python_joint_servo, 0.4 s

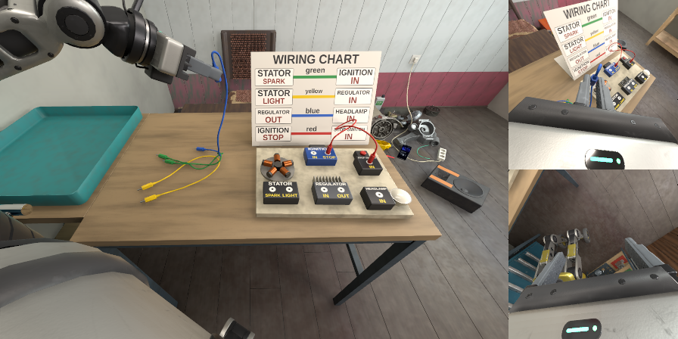R joints 157 82 -121 122 -63 115 -136, 280 -350 324, 0 0 -100, 0 -100 0, 110. L joints 91 97 -74 129 87 -47 15, 441 316 315, 78 -32 -54, -38 -93 0, 12. Torso joints 398. Base. Head 29 46. Camera 111 39 473, 61 33 -72, 48 -88 0
right.servo_j([2.744, 1.431, -2.113, 2.129, -1.092, 2.010, -2.376])
right.gripper.move(0.110)
left.servo_j([1.591, 1.685, -1.291, 2.251, 1.526, -0.822, 0.265])
left.gripper.move(0.012)
torso.move(0.398)
base.move(0.000, 0.000, 0.000)
head.move(0.501, 0.799)

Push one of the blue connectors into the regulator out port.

right.servo_j([2.742, 1.435, -2.115, 2.132, -1.095, 2.008, -2.377])
left.servo_j([1.477, 1.411, -1.442, 2.339, 1.009, -0.800, 0.728])
left.gripper.move(0.000)
torso.move(0.400)
